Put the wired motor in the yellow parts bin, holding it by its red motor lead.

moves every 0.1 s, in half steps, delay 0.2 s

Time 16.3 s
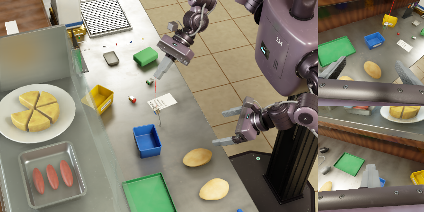C547 R504793553445557439426501568000e529759668 L553813519425560527531496595110e661815483

hold
hold
hold
hold
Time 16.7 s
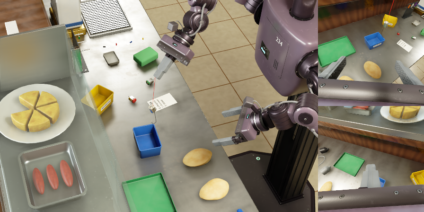C547 R504793553445557439426501568000e529759668 L553813519425560527531496595110e661815483

hold
hold
hold
hold
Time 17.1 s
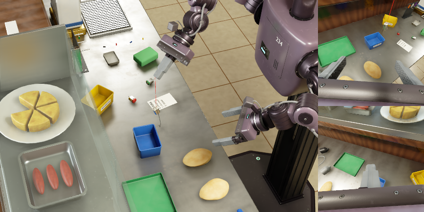C547 R504793553445557439426501568000e529759668 L553813519425560527531496595110e661815483

hold
hold
hold
hold
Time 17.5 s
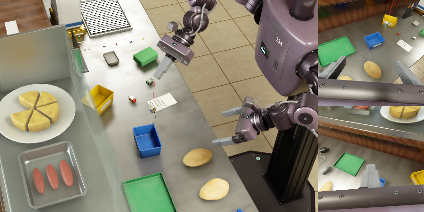C547 R504793553445557439426501568000e529759668 L553813519425560527531496595110e661815483

hold
hold
hold
hold
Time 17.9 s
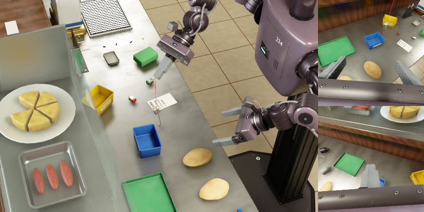C547 R504793553445557439426501568000e529759668 L553813519425560527531496595110e661815483

hold
hold
hold
hold
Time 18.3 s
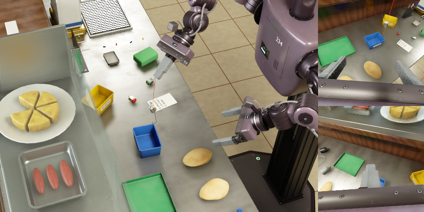C547 R504793553445557439426501568000e529759668 L553813519425560527531496595110e661815483

hold
hold
hold
hold
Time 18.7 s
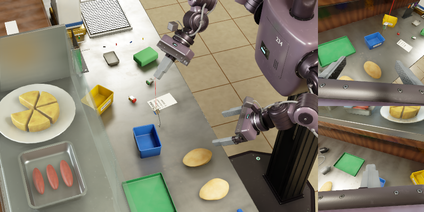C547 R504793553445557439426501568000e529759668 L553813519425560527531496595110e661815483

hold
hold
hold
hold
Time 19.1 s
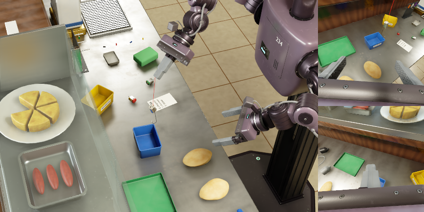C547 R504793553445557439426501568000e529759668 L553813519425560527531496595110e661815483

hold
hold
hold
hold
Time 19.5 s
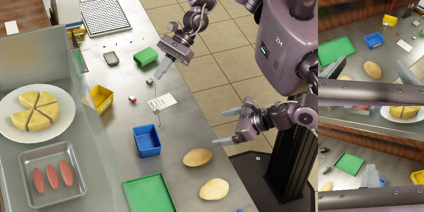C547 R504793553445557439426501568000e529759668 L553813519425560527531496595110e661815483

hold
hold
hold
hold
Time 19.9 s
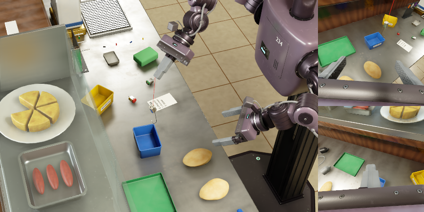C547 R504793553445557439426501568000e529759668 L553813519425560527531496595110e661815483

hold
hold
hold
hold
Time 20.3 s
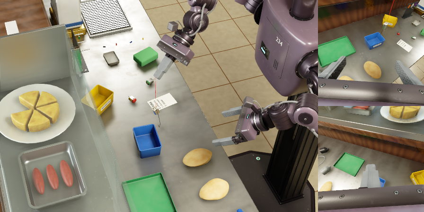C547 R504793553445557439426501568000e529759668 L553813519425560527531496595110e661815483

hold
hold
hold
hold
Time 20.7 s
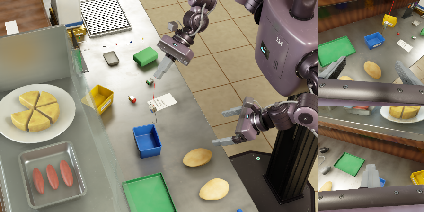C547 R504793553445557439426501568000e529759668 L553813519425560527531496595110e661815483

hold
hold
hold
hold
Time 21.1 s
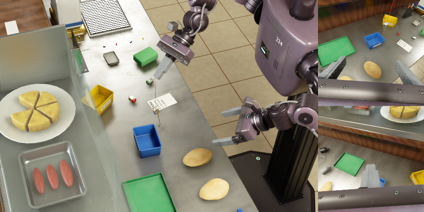C547 R504793553445557439426501568000e529759668 L553813519425560527531496595110e661815483

hold
hold
hold
hold
